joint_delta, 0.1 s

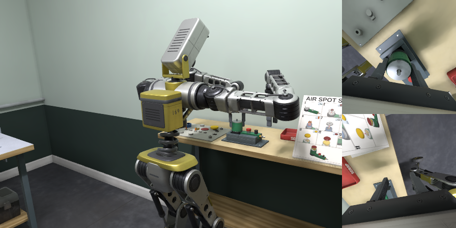R joints 119 96 -102 131 99 -104 -54, 277 -369 159, 0 0 -100, -100 -3 0, 58. L joints 100 -9 -103 78 103 -78 128, 386 -122 84, 0 0 -100, 69 -72 0, 57. Torso joints 404. Base. Camera -975 -908 536, 71 67 -23, 67 -74 -6

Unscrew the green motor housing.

R500500499500499501500500 L511497486500515512760491 B500500500
